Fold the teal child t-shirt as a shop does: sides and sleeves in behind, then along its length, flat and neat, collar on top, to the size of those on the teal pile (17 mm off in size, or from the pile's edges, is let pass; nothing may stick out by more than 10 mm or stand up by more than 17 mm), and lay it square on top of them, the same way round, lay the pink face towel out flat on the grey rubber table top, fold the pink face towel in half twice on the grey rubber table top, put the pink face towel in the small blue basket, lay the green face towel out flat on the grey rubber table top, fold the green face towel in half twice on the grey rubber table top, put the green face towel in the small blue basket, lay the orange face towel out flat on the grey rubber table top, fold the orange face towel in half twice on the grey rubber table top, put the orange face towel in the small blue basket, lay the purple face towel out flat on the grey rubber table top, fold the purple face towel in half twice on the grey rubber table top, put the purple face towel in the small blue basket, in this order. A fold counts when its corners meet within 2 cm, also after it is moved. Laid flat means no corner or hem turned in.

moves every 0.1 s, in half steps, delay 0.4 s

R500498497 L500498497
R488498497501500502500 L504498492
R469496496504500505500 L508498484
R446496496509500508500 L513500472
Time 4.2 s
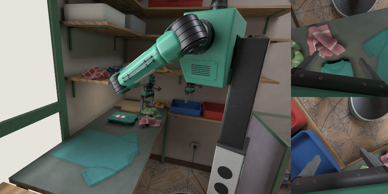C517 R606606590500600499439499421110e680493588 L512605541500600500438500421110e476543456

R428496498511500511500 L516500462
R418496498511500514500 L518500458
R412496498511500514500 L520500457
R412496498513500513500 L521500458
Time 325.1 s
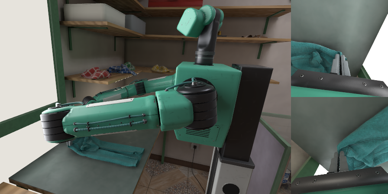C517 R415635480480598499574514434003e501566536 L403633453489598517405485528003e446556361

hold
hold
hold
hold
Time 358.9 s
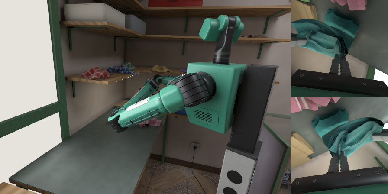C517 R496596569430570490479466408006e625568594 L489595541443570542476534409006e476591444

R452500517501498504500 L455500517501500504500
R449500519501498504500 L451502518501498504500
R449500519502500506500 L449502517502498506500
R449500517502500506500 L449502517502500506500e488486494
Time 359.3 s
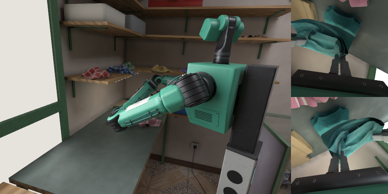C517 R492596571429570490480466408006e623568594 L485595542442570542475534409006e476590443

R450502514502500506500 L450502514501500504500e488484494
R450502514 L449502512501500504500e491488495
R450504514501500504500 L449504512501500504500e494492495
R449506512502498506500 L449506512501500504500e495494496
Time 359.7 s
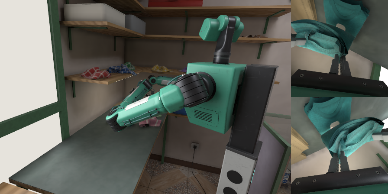C517 R480597575427567490482466408006e615569592 L474596547439567542475534409006e474589442

R449506512 L449506512504500505500e495494496
R450506514502500503500 L449508512504500505500e494494499
R451504512501502504500 L450508511501500504500
R462504509501502504500 L461506508
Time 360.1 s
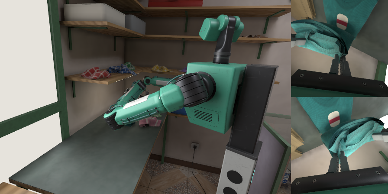C517 R469598579425565489483466408006e605569589 L462598550437565542474533409006e472586441

R474504505502500503500 L474502505501500502500
L488500501
hold
R503496498
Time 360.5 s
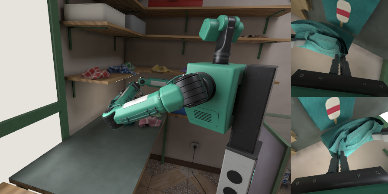C517 R458600582423563490484466407006e595570585 L451600554435563543473533410006e471585440

hold
hold
R502498499
hold
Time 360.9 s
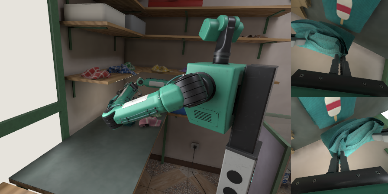C517 R455601582422562491485467407006e592570583 L448600554435562543472534410006e471584440

hold
hold
hold
R510498490 L510498490
R516500482498502501500 L515500483500500503500
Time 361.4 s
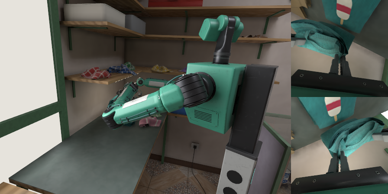C517 R455601582422562490485466407006e592570583 L448600554435562543472534410006e471584440

R515508483 L516508485
R511516489 L514518489
R515524493502500499500 L515524493500500497500
R521526494500500497500 L519524495
R529520495499500496500e518504506 L529520495499500496500e507508502
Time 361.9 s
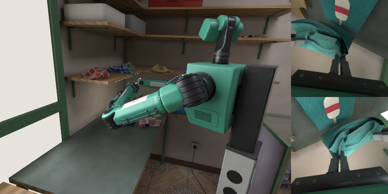C517 R457601581422562491484466407006e593571584 L450601553434562543472533410006e471585439

R536516495499500496500e523500510 L538518493
R537516492 L538518493499498496500
R534522491499498496500 L535520493499498496500
R531524494 L531520494499500496500
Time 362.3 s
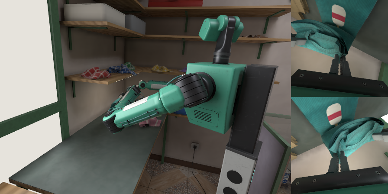C517 R460607579423563491483466408006e596574584 L454606551435563543472534410006e472588437

R529522495499500496500 L528524493499500496500
R528524493499500496500 L528526493499498496500
R528526493498498494500 L528524493499498496500
R528528496498498494500 L529526495498500494500
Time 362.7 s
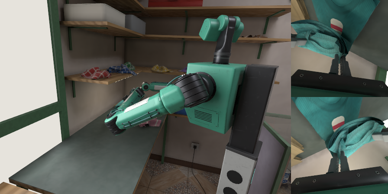C517 R468611578425565490483466408006e602575586 L462611550437565542474534410006e474591438

R526526495499500493500 L528528496498500494500e510510503
R525528493501500494500 L525528496498500494500e508508501
R524528494499500496500 L524528494498500494500
R522530493498500494500 L524530494501500494500
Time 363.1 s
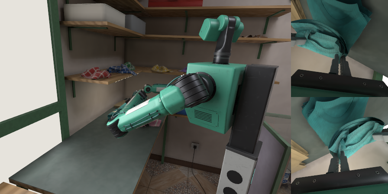C517 R474617577427568489482465408006e607577587 L467617549439568541476534409006e477595438

R521528494 L522530496501498494500
R519530492499498496500 L521530494499498496500
R519530492499498496500 L519530495499500496500
R515524496499500496500 L515524496
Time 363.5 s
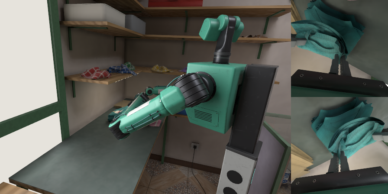C517 R479623577430570489480466408006e611579587 L472623549442571540477533409006e479597438

R510516497 L509516495499500498500
L505508496499500498500
L503502498
hold
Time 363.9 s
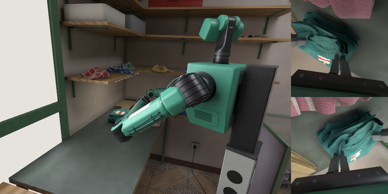C517 R483631576433573487480465408006e613581587 L477630548445573540479534408006e482601437

R500500497
hold
hold
hold
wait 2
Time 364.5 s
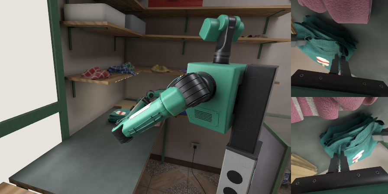C517 R484633576433573487479465409006e614582586 L478632548445573540479534408006e483602437

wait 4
R500498500502500499510 L501500494500500500510
R501496504502500499522 L498498491500500500522
R502492506 L497496487500500497500e491494492
R503490510500500500514 L495492484500500497514
R504486512 L496488482
R505480514501500502503 L499482483500500500503
R510472510 L505472486
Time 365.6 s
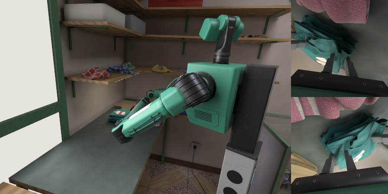C517 R484633576434574488479466408028e614582586 L478632547445574540479534408028e483603436

R516464505500500500500e510478513 L510462487
R524456502500500497500 L519456485
R531452501499500496500 L526454482499500496500
R542448498498500494500 L537450479498500494500e493490508
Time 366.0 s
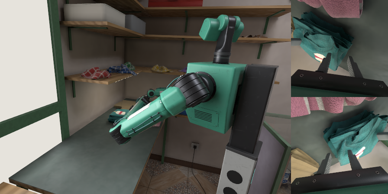C517 R485630579433574488479466408045e615580587 L477629544446574540479534408045e481601434

R549448498498500494500 L543448477499500496500e493490511
R543456497499500496500 L540456479499500496500
R533468497 L529468482
R518482496 L515482491
